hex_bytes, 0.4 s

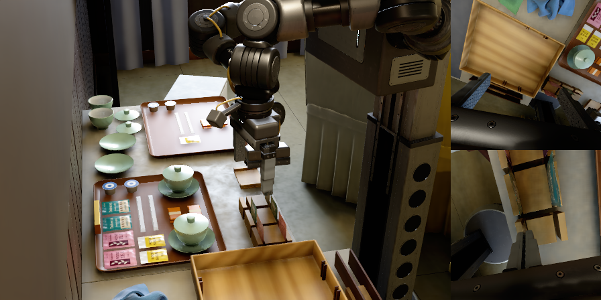R 109 880 1360, 4 99 -17, -98 0 -20, 2. L 51 604 1003, 0 100 0, -39 0 92, 110. Base. Camera 949, 0 49 87, 100 0 0

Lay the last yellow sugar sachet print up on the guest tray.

7C0837564800800800F67800800800800800800000800800800
